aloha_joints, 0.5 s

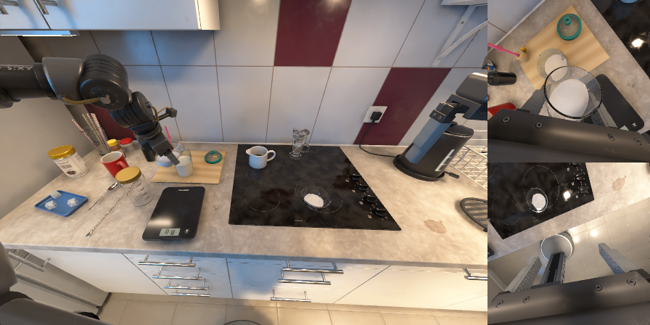R joints 161 31 -130 110 -78 55 153, 409 -287 350, 0 0 -100, 0 -100 0, 110. L joints 132 50 -124 114 -68 5 -69, 548 364 168, 38 0 -93, -60 -76 -24, 71. Torso joints 712. Base. Head 11 39. Camera 134 17 514, 76 15 -63, 19 -98 0
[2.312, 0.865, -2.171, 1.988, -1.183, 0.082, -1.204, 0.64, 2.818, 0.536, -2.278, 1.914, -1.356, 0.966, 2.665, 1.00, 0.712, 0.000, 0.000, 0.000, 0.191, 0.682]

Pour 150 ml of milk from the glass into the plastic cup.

[2.327, 0.821, -2.015, 2.327, -1.010, -0.016, -0.818, 0.53, 2.816, 0.539, -2.277, 1.917, -1.354, 0.962, 2.669, 1.00, 0.713, 0.000, 0.000, 0.000, 0.191, 0.682]
